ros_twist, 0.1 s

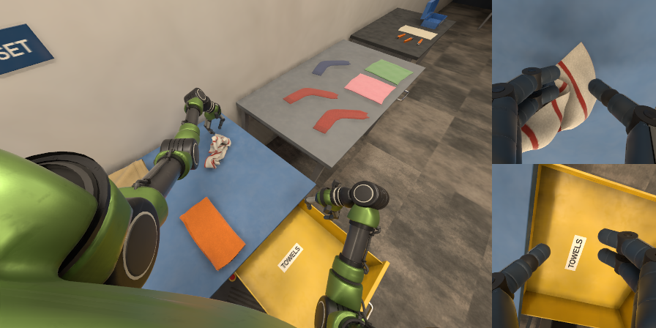R 449 -150 902, 4 1 -100, -9 -100 -1, 50, tips 0 -34 145, 12 33 146, -12 33 146. L 747 438 872, 0 0 -100, 85 -52 0, 30, tips 0 24 145, 12 -23 147, -12 -23 147. Base. Head 20 55. Camera 102 26 1603, 54 20 -82, 34 -94 0

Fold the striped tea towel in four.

right_twist: {linear: {x: 0.000, y: 0.000, z: 0.000}, angular: {x: 0.00, y: 0.00, z: 0.00}}
right_gripper: {position: 0.051}
right_thumb: {thumb_x: 0.000, thumb_y: 0.000, thumb_z: 0.000}
right_index: {index_x: 0.000, index_y: 0.000, index_z: 0.000}
right_middle: {middle_x: 0.000, middle_y: 0.000, middle_z: 0.000}
left_twist: {linear: {x: 0.012, y: 0.006, z: -0.035}, angular: {x: -0.01, y: 0.02, z: 0.32}}
left_gripper: {position: 0.030}
left_thumb: {thumb_x: 0.000, thumb_y: 0.000, thumb_z: 0.000}
left_index: {index_x: 0.000, index_y: 0.009, index_z: 0.000}
left_middle: {middle_x: 0.000, middle_y: 0.000, middle_z: 0.000}
cmd_vel: {linear: {x: 0.000, y: 0.000}, angular: {z: 0.00}}
head: {pan: 0.00, tilt: 0.00}
